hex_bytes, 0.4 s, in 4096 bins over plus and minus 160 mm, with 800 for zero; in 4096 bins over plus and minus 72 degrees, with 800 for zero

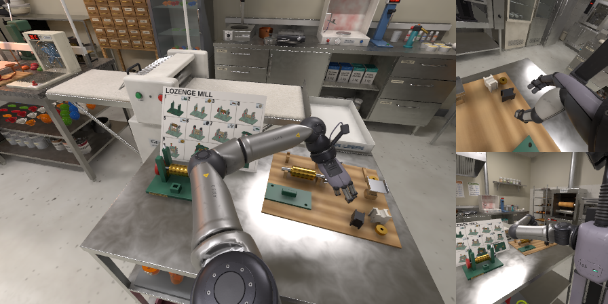R 331 461 385, 47 87 14, 17 6 -98, 48, tips 13 9 104, 20 70 105, 5 70 105, -8 34 55. Base. Head -78 40. Camera 602, 0 64 76, 100 0 0

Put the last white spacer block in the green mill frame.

A238D3A686F18C590A653800800800800800800800800800800800800800800800800800
